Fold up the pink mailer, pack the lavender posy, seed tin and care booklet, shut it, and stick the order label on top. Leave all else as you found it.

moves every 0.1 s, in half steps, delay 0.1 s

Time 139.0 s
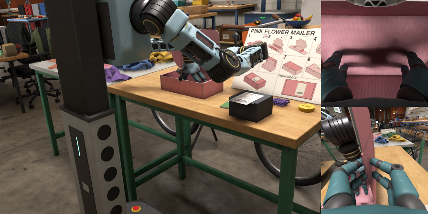C521 R558573608430518570571507570005t518476630i519497626m481501630r481481629e548562510 L530611615508599508430500571112t518576626i519425625m481427627r481573627e452555632

R561500420511500488500t500496500i500504500m500503499r500495500
R557500430510500490500t500489500i500521502m500518500r500489501
R539500454i500530504m500528501r500492501
Rt500495501
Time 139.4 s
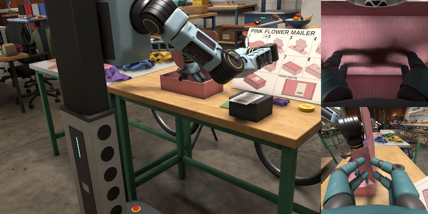C521 R567573596432518571572499570022t518468630i519507628m481509630r481474630e549560505 L530611614509599508430500571112t518576625i519425626m481427627r481573627e452555632

R503500495t500503501i500517503m500515501r500498501
Rt500505501r500499501
Ri500504501m500503501
Lt501497501
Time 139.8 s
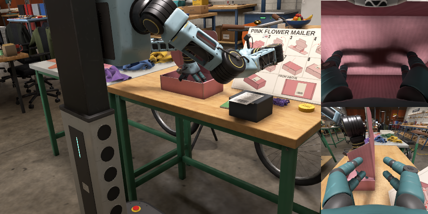C521 R568573595432518571572498570043t518469631i519528631m481529631r481471631e549560504 L530611614509599508430500571112t518576625i519425626m481427627r481573627e452555632

Ri500502500m500501500
R498502496503500492500t500496500i500506500m500505500r500495500 L496514499
R490508473507502466500e497500442 L496486499507500493500t501498501i500501501m500499499r500501499
R482516446511506435500t500494500i500507500m500507500r500493500e488500392 L496452499512500489500t500499500i500499500m500497498r500502498
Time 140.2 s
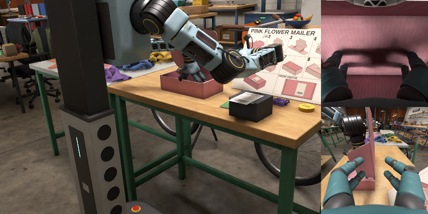C521 R568573594433520571572494569049t518467631i519533631m481532631r481468631e549560502 L530610615509599508430500572112t518576625i519425626m481427627r481573627e452555632

R472520424513504409500t500494500i500507500m500507500r500493500 L492412497516500484500t500501500r500503498
R464518416512500399500t500494500i500506500m500506500r500493500 L483382496516500484500t500494504i500507504m500506504r500493504
R460516414509494394500t500493500i500508500m500508500r500492500 L457372502517500483500t500490506i500513505m500510505r500489505
R458516417504488393500t500494500 L429380518515498481500t500488505i500513505m500511505r500489505
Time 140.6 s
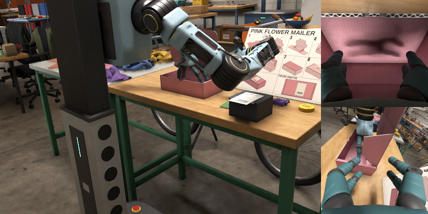C521 R564577582452546575560454566063t518460631i519540631m481539631r481460631e546558479 L528595614517597517430500572112t518571629i519430628m481430628r481570629e449552637

R459514420496482394500t500492500i500509500m500509500r500492500 L402406549507486476500t500488503i500511503m500511503r500490503
R452512425490478395500 L382436574497476469500t500488501i500514501m500513501r500486501
R446510441485472399500t500491500i500509500m500509500r500491500 L373462594491468464500t500488500i500513500m500513500r500487500
R436510462480468400500r500493500 L370476602488464462500t500489500i500512500m500512500r500489500
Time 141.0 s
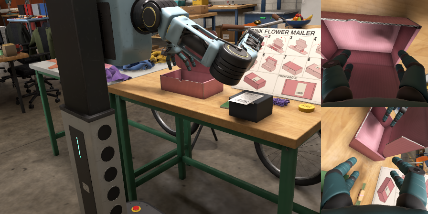C521 R559581569479569569519433572080t518452631i519548631m481548631r481452631e543544460 L512582624531593520424511564094t518555631i519445631m481444631r481555632e430551646

R428508498472464404500t500491500i500509500m500509500r500491500e520474507 L377482606483462461500t500489500i500511500m500512500r500489500e284448527
R422506531468462407500i500507500m500507500r500492500e524552563 L392484602476462461500t500489500i500512500m500512500r500489500
R423502558461462409500t500492500i500509500m500509500r500491500 L423486583459464461500t500489500i500512500m500512500r500489500
R422498577459462412500t500493500i500508500m500508500r500492500 L453488560439464462500t500489500i500512500m500512500r500489500
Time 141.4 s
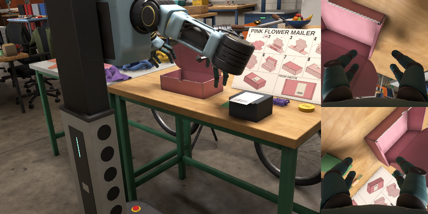C521 R548583571506584554471449581099t518442631i519557632m481557632r481443631e545547465 L495580639547587517418535545067t518542631i519458631m481457631r481543631e396541649

R417496591456462423500t500492500i500509500m500509500r500491500 L478490546423466463500t500489500i500512500m500512500r500489500
R413496603453462438500t500494499i500507499m500507499r500493499 L491490540415466465500t500495500i500505500m500505500r500490500
R410498618457464460500t501493497i500508497m500508497r500492497 L499490540411468470500t500495500i500505500m500505500r500495500
R413502627461468480500t501493496i500507496m500507496r500493496 L500490542408470475500t500498500i500502500m500502500
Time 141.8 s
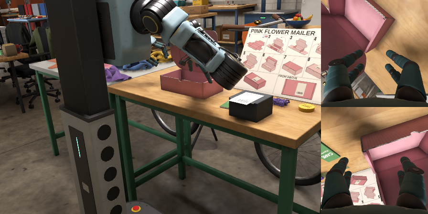C521 R535583586529588537442485580111t518433630i519567631m481567631r481433631e547563500 L493578645561578490422562508049t518533631i519467631m481466631r481532631e382531647

R424518633465472498500t500493496i500507496m500507496r500493496 L502490543406472481500t500491498i500514497m500514497r500488497
R442542628467476509500i500505497m500505497 L503488541404476484500t500499500i500501500m500501500r500498500
R476578610469484520500 L505488538403480488500m500501500
R507606588472492527500 L505490535403486493500i500495501m500496501
